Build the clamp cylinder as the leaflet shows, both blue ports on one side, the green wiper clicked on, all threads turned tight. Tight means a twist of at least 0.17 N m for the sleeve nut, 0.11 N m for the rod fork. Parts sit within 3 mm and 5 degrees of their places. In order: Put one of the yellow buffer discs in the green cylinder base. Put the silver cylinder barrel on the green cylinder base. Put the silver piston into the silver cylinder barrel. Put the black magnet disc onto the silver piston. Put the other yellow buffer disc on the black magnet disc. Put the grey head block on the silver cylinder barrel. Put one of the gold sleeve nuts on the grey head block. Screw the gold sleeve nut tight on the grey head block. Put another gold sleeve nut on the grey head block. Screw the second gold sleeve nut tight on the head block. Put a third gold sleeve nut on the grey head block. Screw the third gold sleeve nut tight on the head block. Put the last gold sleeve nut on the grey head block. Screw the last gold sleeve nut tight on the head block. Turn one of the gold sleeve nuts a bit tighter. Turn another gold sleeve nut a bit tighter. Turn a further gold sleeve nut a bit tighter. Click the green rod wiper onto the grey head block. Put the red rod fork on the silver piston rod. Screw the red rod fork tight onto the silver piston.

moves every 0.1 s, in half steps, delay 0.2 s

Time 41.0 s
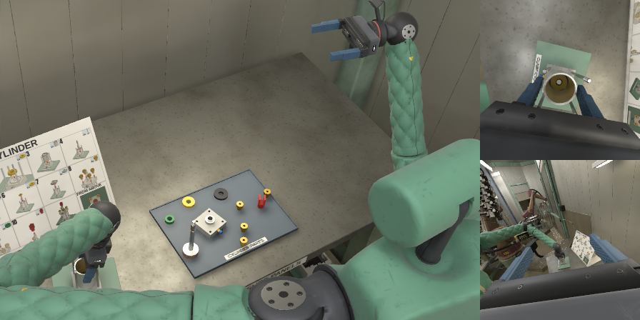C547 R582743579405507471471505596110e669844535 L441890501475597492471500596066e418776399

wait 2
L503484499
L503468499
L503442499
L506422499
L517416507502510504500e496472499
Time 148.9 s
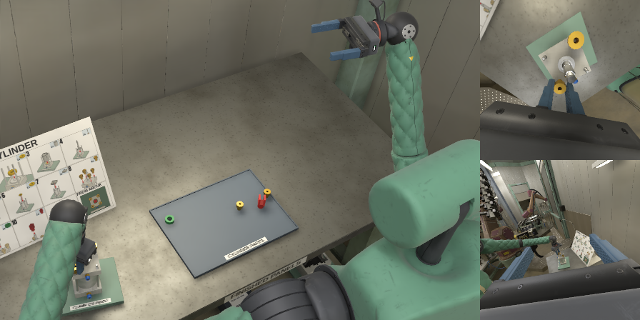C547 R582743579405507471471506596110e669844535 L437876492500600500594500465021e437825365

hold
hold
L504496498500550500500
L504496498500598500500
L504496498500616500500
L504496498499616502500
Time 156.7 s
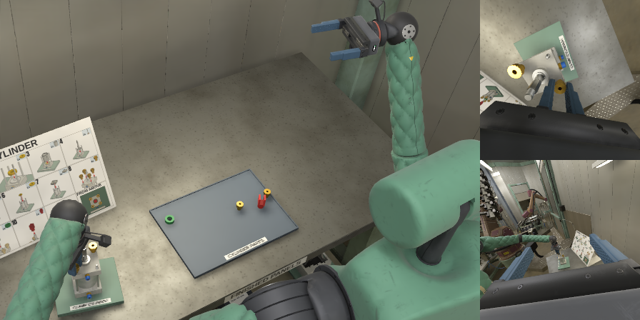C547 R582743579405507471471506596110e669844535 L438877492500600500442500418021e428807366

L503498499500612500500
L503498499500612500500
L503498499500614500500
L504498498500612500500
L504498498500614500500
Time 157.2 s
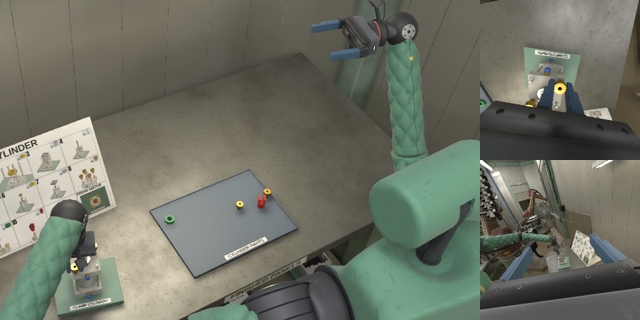C547 R582743579405507471471505596110e669844535 L437877492500600500400500500021e425801368

L504498498500614500500
L504498498500614500500
L504498498500614500500
L504498498500614500500
L504498498500612500500
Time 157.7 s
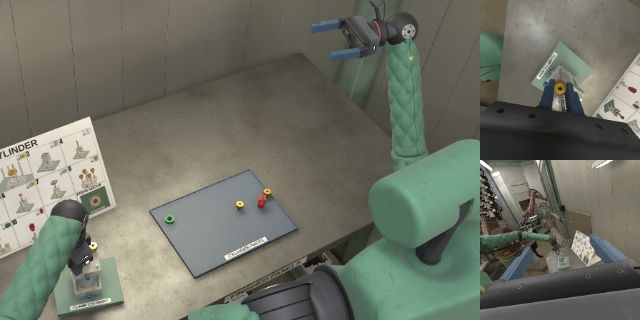C547 R582743579405507471471506596110e669844535 L437877492500600500451500587021e424797368

L504498498500614500500
L504498498500614500500
L504498498500612500500
L504498498500614500500
L504498498500612500500
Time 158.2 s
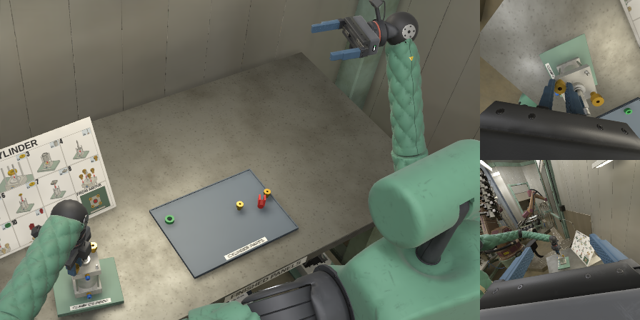C547 R582743579405507471471506596110e669844535 L437877492500600500552500586021e423793369

L504498498500608500510
L504498498500576500508
L504498498500530500500
hold
hold
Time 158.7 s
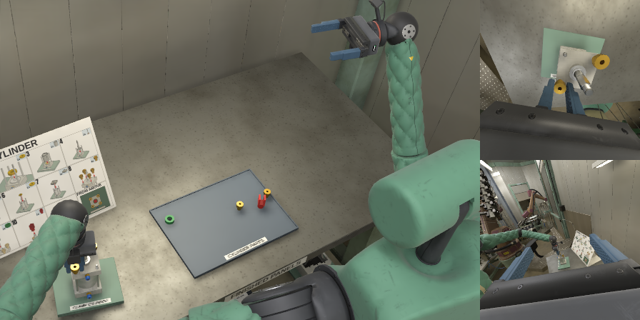C547 R582743579405507471471506596110e669844535 L438877492500600500599500517029e422792370

hold
L501482498
L501466498
L501440498
L506422502
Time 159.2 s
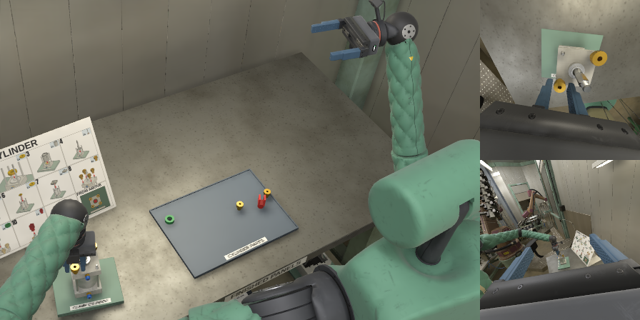C547 R582743579405507471471506596110e669844535 L437873492500600500599500517029e422790369

L522418514500490500500
L542430527500478500500
L566464548500464500500
L587498564500454500500e514576588
L597522571498448499500e523590601
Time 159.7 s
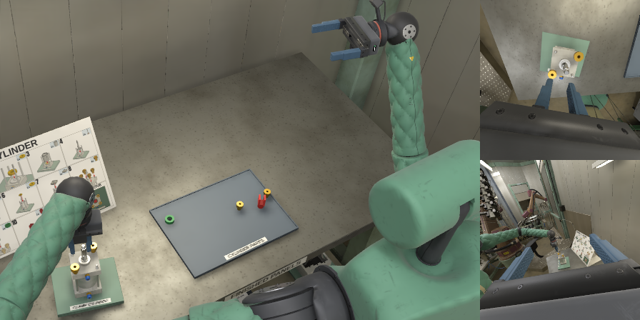C547 R582743578405507471471505596110e669844535 L445857498500600501595500531029e421791374

L598528573500446500500e530590603
L595532570500448500500
L598532569500448500507
L595530567500450500500
L595530567502450501500
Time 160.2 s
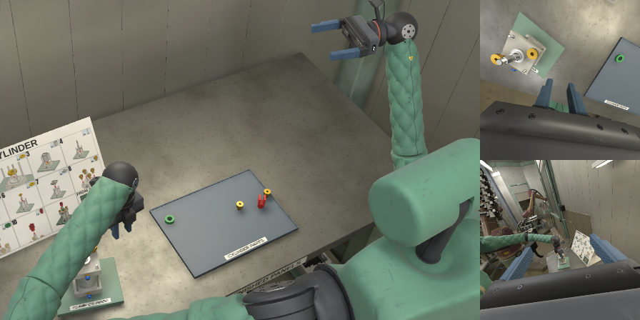C547 R582743579405507471471506596110e669844535 L471865518500600500569500573029e429812398

L595532570501448503500
L597534571500446500500
L594532568500448500500
L595532570500448500500
L595530570502450501500
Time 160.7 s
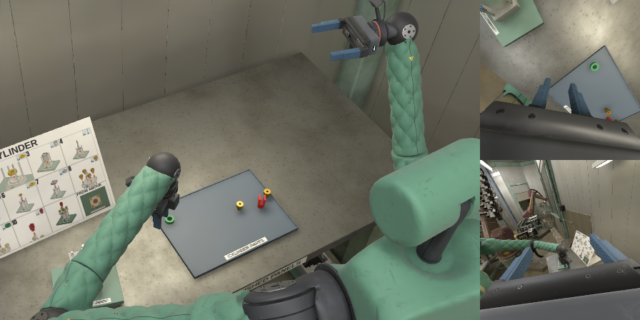C547 R582743579405507471471506596110e669844535 L496875537500600499527500596036e445832422

L595530570502448501500
L595530570502448501500
L595532570500448500500
L594530568500450500500e604548578
L595532570502448501500
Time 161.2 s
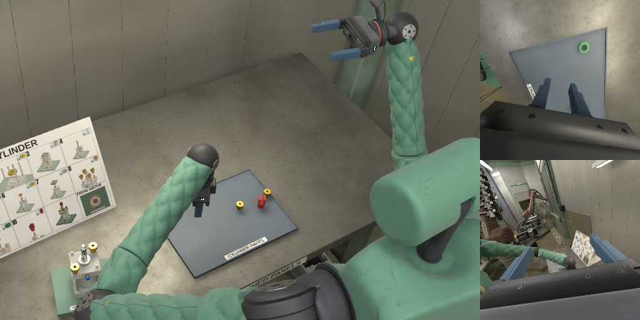C547 R582743579405507471471506596110e669844535 L521884556500600499480501598036e467846443

L594532568502448501500
L592532567502450501500
L583528559502456501500
L566524548502462501500
L541522529503476499500
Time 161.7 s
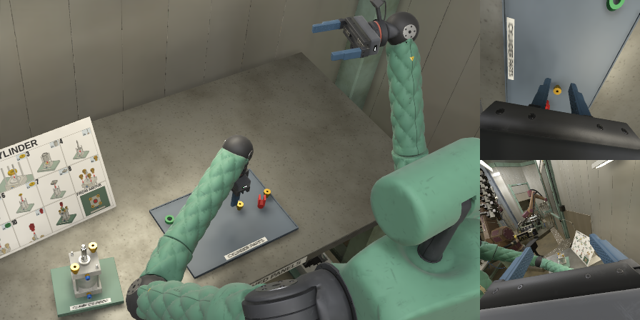C547 R583743579405507471471506596110e669844535 L545893575500600499438501579036e494855460

L517520511503490499500
L500512500
L498502499500500500500
hold
hold
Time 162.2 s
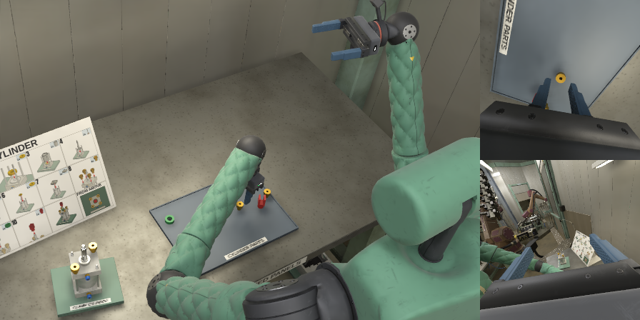C547 R582743579405507471471505596110e668844535 L551897579500600500430500571036e501856463

L499498497
hold
L498498496
L495498497
L495498497
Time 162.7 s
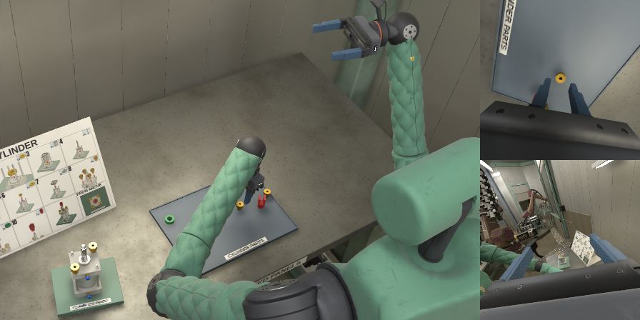C547 R583743579405507471471506596110e669844535 L551898579500600500430500571036e501856463

hold
hold
L499506497
L499518497
L499530497
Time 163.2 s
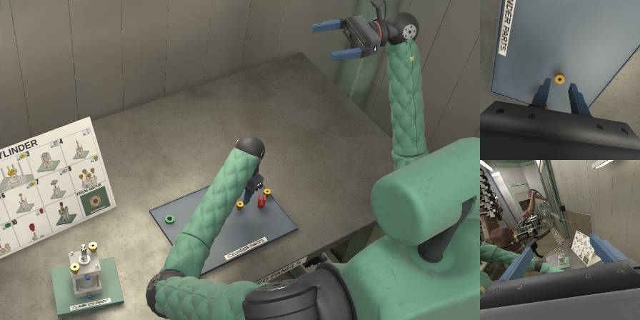C547 R582743579405507471471506596110e669844535 L550899579500600500430500571036e501857463

L499536497
L499532497
L499522497
L498510499
hold
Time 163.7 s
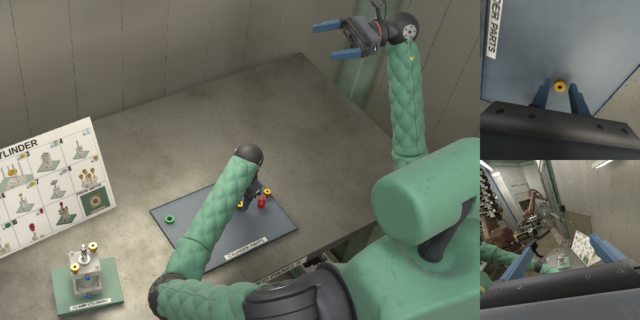C547 R582743579405507471471506596110e669844535 L550907579500600499430500571036e502858462

hold
L499496497500498500464
hold
L499498497
L499498497
hold
